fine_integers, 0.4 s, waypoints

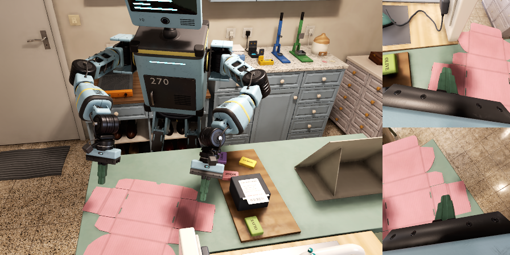R 699 -130 115, 46 -3 -89, -6 -100 1, 0. L 718 243 116, 62 -5 -79, -8 -100 1, 0. Base. Camera 1379 286 870, -81 -11 -57, -15 99 2
69904,-12958,11500,30300,-817,7462,0,71833,24297,11592,29365,-1095,10184,0,0,0,0

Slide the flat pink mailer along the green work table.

69743,-12869,11650,30289,-807,7497,13,71678,24367,11712,29351,-1089,10212,8,6521,-2597,262
